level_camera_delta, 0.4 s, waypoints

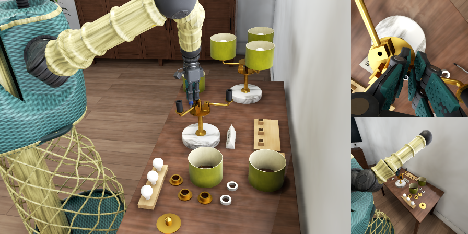R 25 715 1293, 0 100 0, -24 0 97, 9. Base. Camera 937, -4 53 84, 100 7 0

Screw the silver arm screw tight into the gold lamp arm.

R503500515500596500491 B500500500
